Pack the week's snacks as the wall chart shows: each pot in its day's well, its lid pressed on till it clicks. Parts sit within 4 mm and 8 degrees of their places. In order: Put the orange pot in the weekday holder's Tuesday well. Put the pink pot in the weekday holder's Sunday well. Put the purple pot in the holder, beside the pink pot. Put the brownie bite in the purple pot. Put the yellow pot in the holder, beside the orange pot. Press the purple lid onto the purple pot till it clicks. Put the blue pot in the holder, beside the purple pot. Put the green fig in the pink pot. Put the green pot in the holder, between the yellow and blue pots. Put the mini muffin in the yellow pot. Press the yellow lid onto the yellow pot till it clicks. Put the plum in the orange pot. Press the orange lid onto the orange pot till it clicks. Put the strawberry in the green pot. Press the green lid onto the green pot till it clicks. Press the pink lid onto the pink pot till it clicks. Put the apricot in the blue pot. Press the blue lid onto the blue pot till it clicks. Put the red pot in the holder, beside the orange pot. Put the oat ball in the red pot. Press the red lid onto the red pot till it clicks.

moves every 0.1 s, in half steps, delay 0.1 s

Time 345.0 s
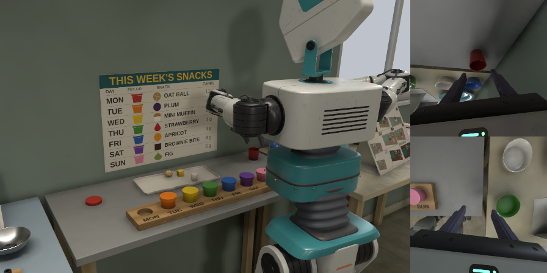C517 R620632617500600500590500543075e693553602 L568641668535580550418500557073e517569566

L500500500
hold
hold
L500508500
L500520500
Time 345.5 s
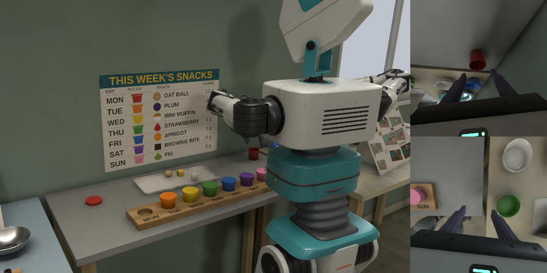C517 R620632617500600500590500543075e693553602 L568641668534580550418500557073e518570566

L500534500
L498542501
L500536500
L500524500
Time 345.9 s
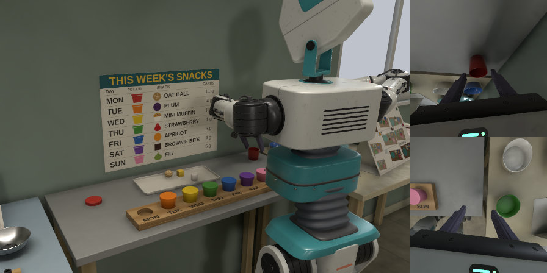C517 R620632617500600500590500543075e693553602 L567649668535580549418500557073e520574566

L500512500
hold
hold
L500500500500498500475
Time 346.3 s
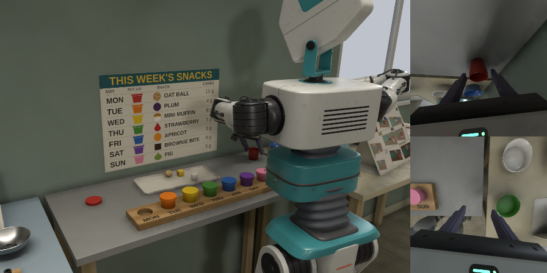C517 R620632617500600500590500543075e693553602 L567651668534580549418500557073e521577566

hold
hold
hold
hold
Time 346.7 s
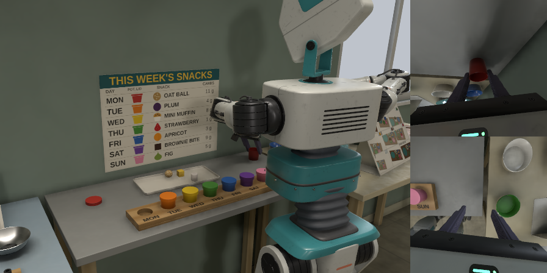C517 R620632617500600500590500543075e693553602 L567651668534580550417500556052e521576566

hold
L500498500500500500494
L499486498
L498472497
L490452485500504500500
L478438471500506500500
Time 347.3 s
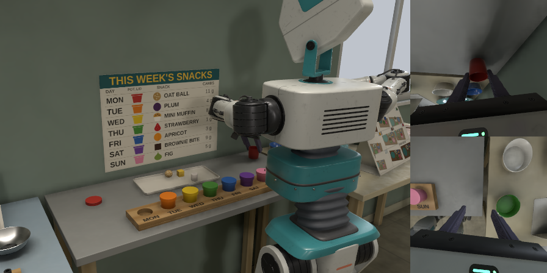C517 R620632617500600500590500543075e693553602 L567648667534580550417500556052e519574566

L462440451500512500500e415436478
L449452431499516498500e401450463
L441468419499518498500e397468451
L439482416499520498500
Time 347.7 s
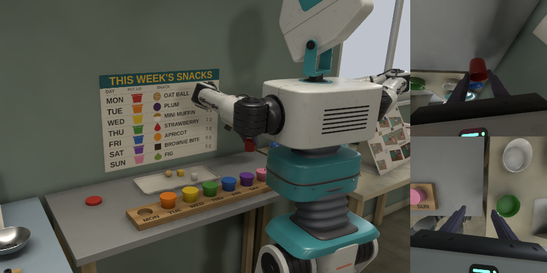C517 R620632617500600500590500543075e693552602 L560636657537579548422499562052e501562561

L438490414497522499500
L436488415497522499500
L438490414497522499500
L438492414500522500500
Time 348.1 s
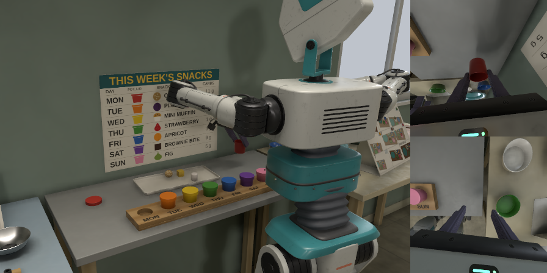C517 R620632617500600500590500543075e693552602 L546632639544579542432499573052e481559547

L438492414500522500500
L436492413497522499500
L436492413497524499500e456506428
L438492414497524499500e463502426
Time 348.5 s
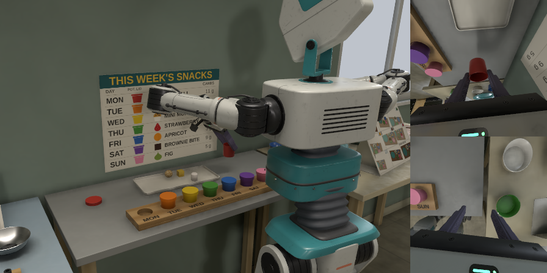C517 R620632617500600500590500543075e693552602 L532630620550579534444499583052e468561530

L436490415499524498500e468502427
L435490414500524500500e473506427
L435490414500524500500e477506426
L436492413497524499500e483504432
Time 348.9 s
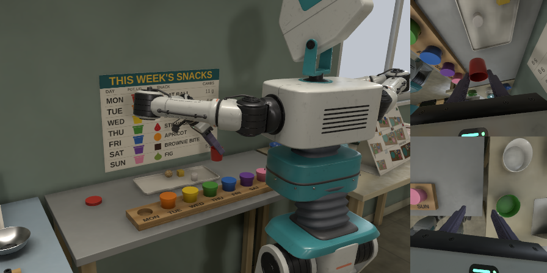C517 R620632617500600500590500543075e693552602 L519628601555579525460499591052e461561512

L436490413497524499500e487504434
L435490414498524501500e491502436
L435492414500526500500e495498438
L435490414499526498500
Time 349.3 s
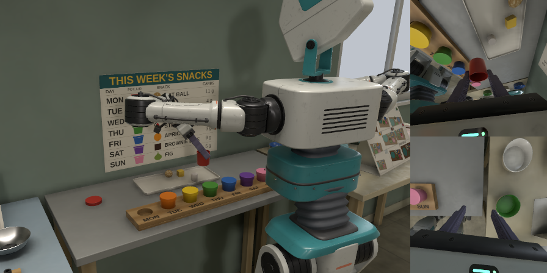C517 R620632617500600500590500543075e693552602 L505626581559580515476499597052e458562497

L434490412497524499500
L434490412498524501500
L435490414498524501500
L435490414497522499500
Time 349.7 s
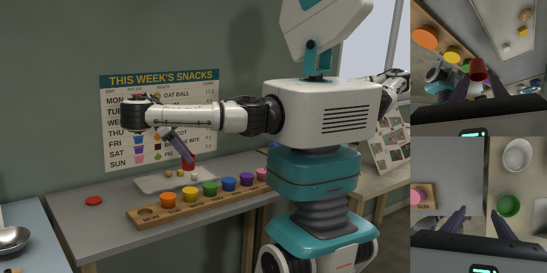C517 R620632617500600500590500543075e693552602 L491624562560580504494499600052e458562485

L434492412499522498500
L434494412500524500500
L434502412498522501500
L436514415498522501500
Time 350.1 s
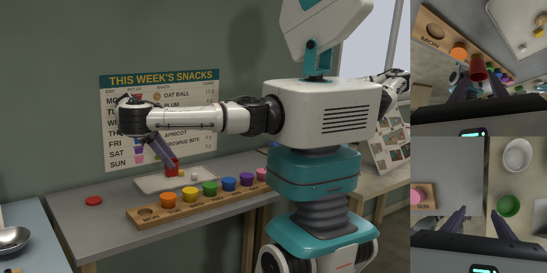C517 R620632616500600500590500543075e693552602 L477622543560579495510499599052e459563475

L441534419498522501500
L444550424498520501500
L453560438500516500500
L464562454500514500500
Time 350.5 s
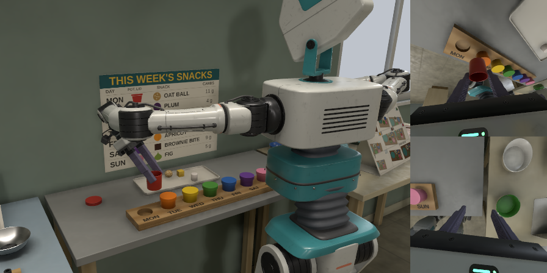C517 R620632617500600500590500543075e693552602 L464628525559579485525500597052e460564470

L477550470498512501500
L487532485
L494514494
hold
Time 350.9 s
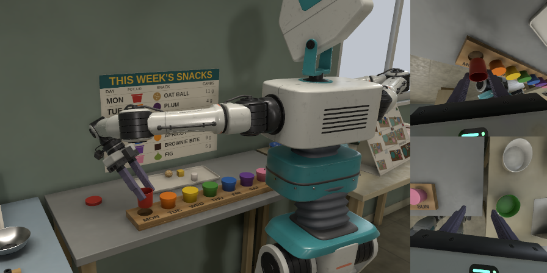C517 R620632617500600500590500543075e693552602 L458639518558579480533500594052e460565471

hold
L500500500
L500502500500502500500
L502506499
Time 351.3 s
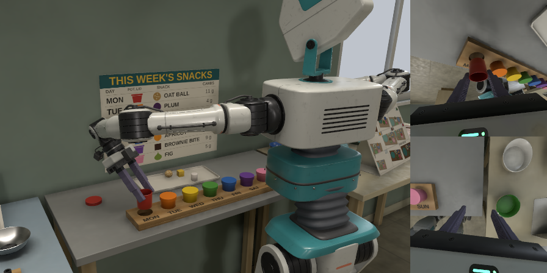C517 R620632617500600500590500543075e693552602 L458640517557579480533500594052e460565471

L502514499
L500522500
L500528500
L500528500
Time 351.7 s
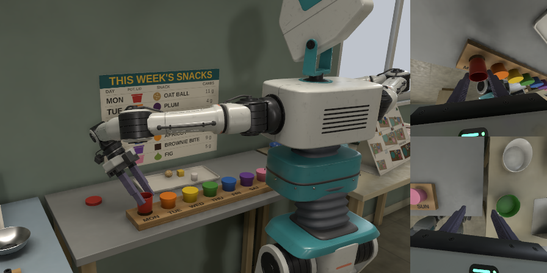C517 R620632617500600500590500543075e693552602 L458643517557579479534500594052e460566472

L500522500e496496508
L500518500
L499512503501500502520
L500508500
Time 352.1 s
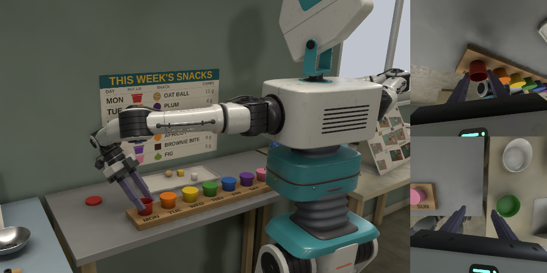C517 R620632617500600500590500543075e693552602 L458648517557579479534500594052e459566474

hold
hold
hold
hold
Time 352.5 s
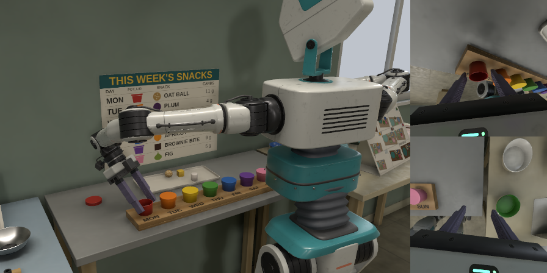C517 R620632617500600500590500543075e693552602 L458649517557580480534500594072e459566474

L500498500
L500488500
L500472500500500500476
L500446507501500502500
L503432522502500506500
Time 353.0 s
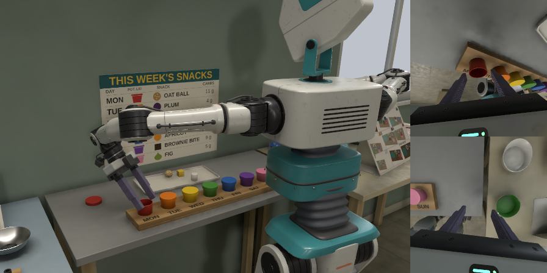C517 R620632617500600500590500543075e693552602 L458644517557580480534500594072e460566473

L508456555503500512500
L513488590506500516500
L513504609508500519500
L513508609509500520500
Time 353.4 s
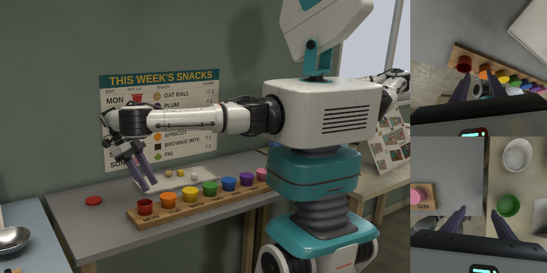C517 R620632617500600500590500543075e693552602 L460637532548586482534500594048e459564475

L514510606510500522500
L513510609510500522500e497492567
L513510609510500522500e500490572
L513510609508500523500e506494573
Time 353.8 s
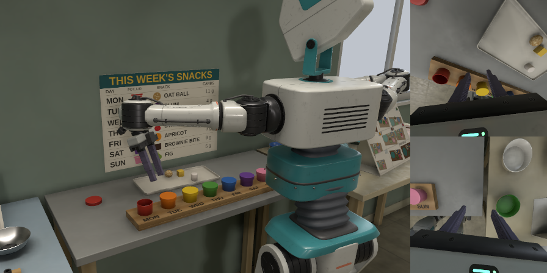C517 R620631617500600500590500543075e692552602 L462639556533594488534500594048e458563490

L512510608510498525500e510498575
L512510608511498524500e515494579
L512510608510500522500
L512510608509500520500
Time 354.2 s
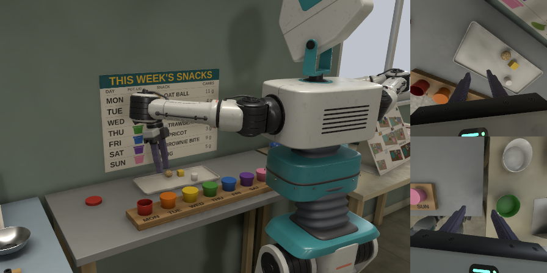C517 R620631617500600500590500543075e693552602 L465641580516599494534500594048e460562508

L512512600508500519500
L510512587507500517500
L506518556506500513500
L503522527504500507500
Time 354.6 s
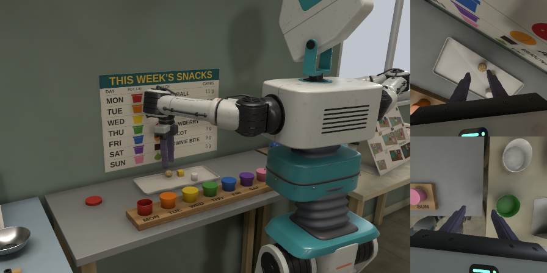C517 R620632617500600500590500543075e693552602 L467643601502600498534501594048e466562527

L498514508
L498504501501500502500
hold
hold
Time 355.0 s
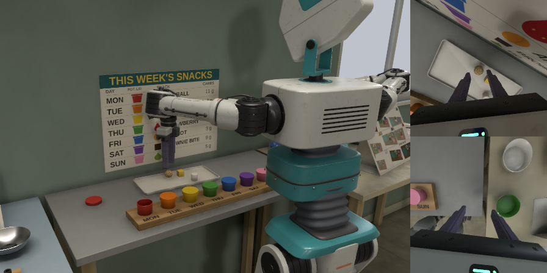C517 R620632617500600500590500543075e693552602 L467646603500600500534500594048e468564530

hold
hold
hold
L499500498
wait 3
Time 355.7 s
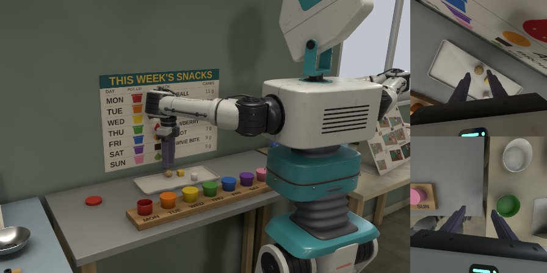C517 R620632617500600500590500543075e693552602 L467646603500600500534500594048e468564529

L500510500
L498522501
L499538503
L501546502
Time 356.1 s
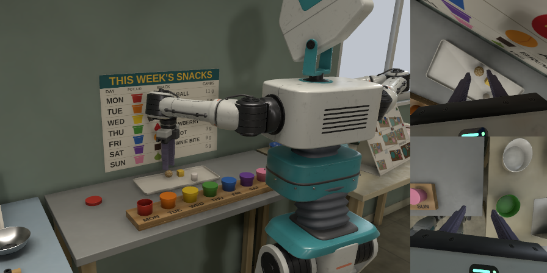C517 R620632617500600500590500543075e693552602 L467649603500600500533500594048e468565530

L500540500
L500524500
L500512500
hold
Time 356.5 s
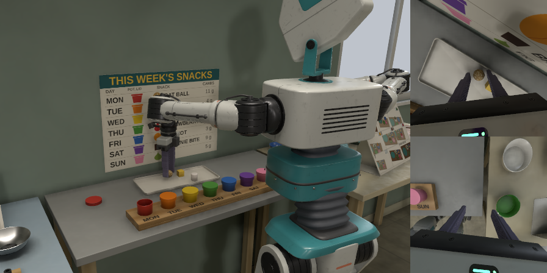C517 R620632617500600500590500543075e693552602 L467657603500600500534500594048e469569531

hold
L500500500500500500480
hold
hold
hold
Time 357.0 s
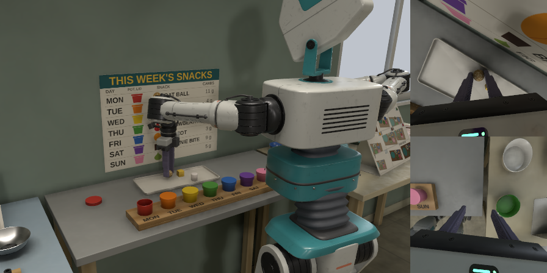C517 R620632617500600500590500543075e693552602 L467657603500600500534500594032e469569531

L500498500
L500486500
L499472496502500499495
L497452481
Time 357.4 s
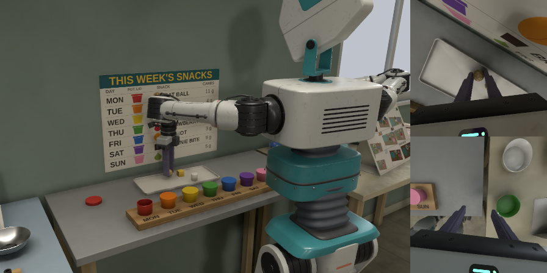C517 R620632617500600500590500543075e693552602 L467655603500600500534500594032e469568531

L495438460
L491442436
L488456414e466472417
L485470402e469478407
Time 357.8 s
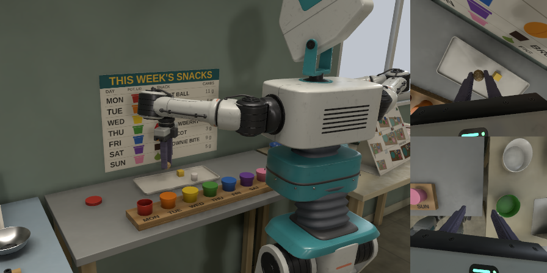C517 R620632617500600500590500543075e693552602 L466643592500600501534499594031e463562520

L484482397497500499500e476486403
L485488395
L483488396
L483488396
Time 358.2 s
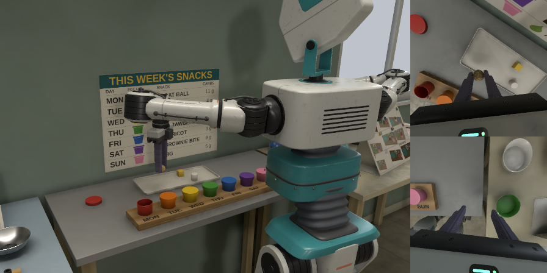C517 R620632617500600500590500543075e693552602 L463638570500600501534499594031e458559498

L483488396
L483488396
L485490395
L485494395
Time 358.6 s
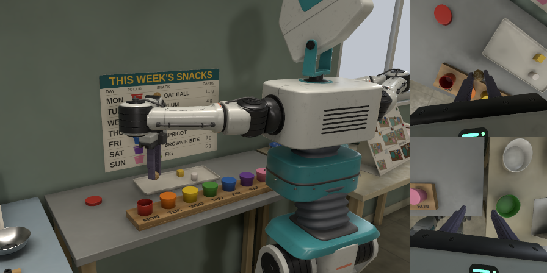C517 R620632617500600500590500543075e693552602 L459636547500600501534499594031e459561474

L484498397
L485502406
L487506417
L490508439
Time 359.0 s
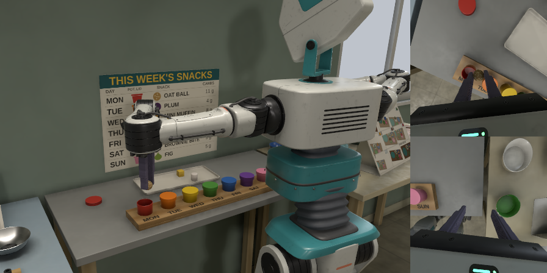C517 R620632616500600500590500543075e693552602 L457635525500600501534499594031e468565452

L494506463
L497504485
hold
L500500500
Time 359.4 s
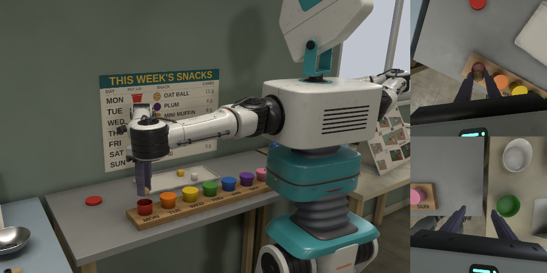C517 R620632617500600500590500543075e693552602 L456636518500600500534500594031e473566445

hold
L500500500
L500506500
L500516500
L498528501
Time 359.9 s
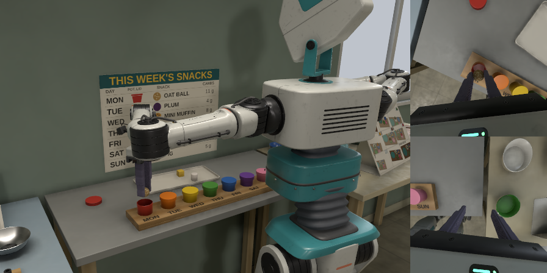C517 R620632617500600500590500543075e693552602 L456637518500600500534500594031e473566445

L498536501
L500532500
L501520502500500500513e499506503
L500510500
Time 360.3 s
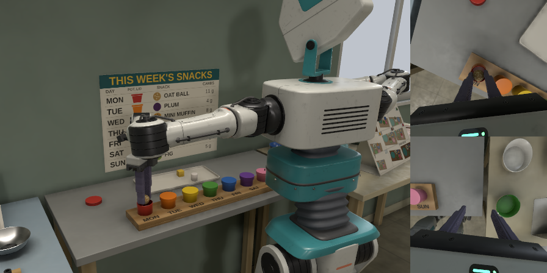C517 R620632617500600500590500543075e693552602 L456644518500600500534500594031e472566446

L500502500
hold
hold
hold
L493492504
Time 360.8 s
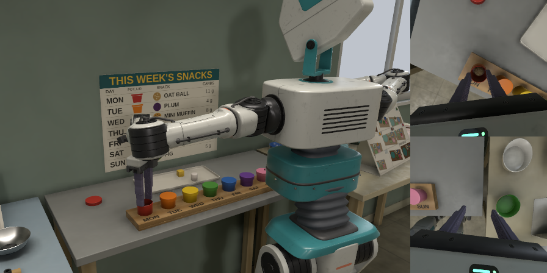C517 R620632617500600500590500543075e693552602 L456645518500600500534500594044e472567446

L482484510500500500531
L460484522500498500500
L434492535500496500500
L419500545500492500500
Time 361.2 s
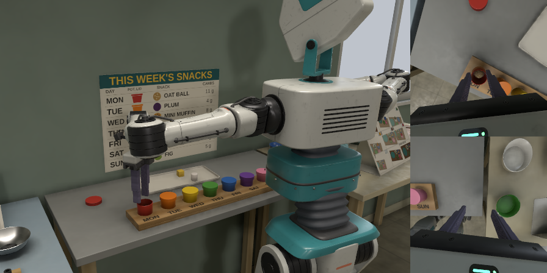C517 R620632616500600500590500543075e693552602 L451642520500600500533500594044e470566448

L411508548500488500500
L408510550501484502500
L408512550501482502500
L409516547499484503500
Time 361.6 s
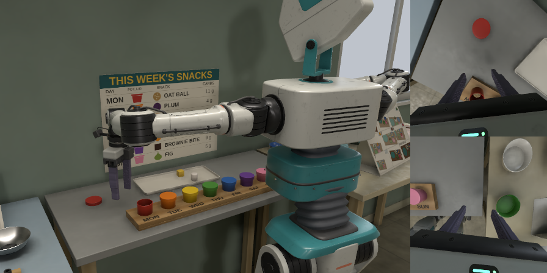C517 R620632617500600500590500543075e693552602 L432643531501600500525500597075e463564463

L409518547499484503500e479494591
L416520544501486502500e485498592
L427520539501488502500e494506591
L446518527499492503500e501510569
